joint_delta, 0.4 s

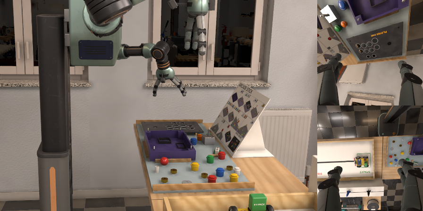R joints 28 98 125 -67 109 127, 329 -399 534, 0 0 -100, 0 100 0, 126, tips 0 -75 146, 12 74 147, -12 74 147. L joints -17 57 128 30 -92 9, 390 434 227, 25 31 -92, -92 38 -13, 126, tips 0 75 145, 12 -74 147, -12 -74 147. Torso joints 906. Base. Camera 69 -1576 649, 13 96 -23, 99 -13 2

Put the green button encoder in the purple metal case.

L551430461561406744500 B500500500
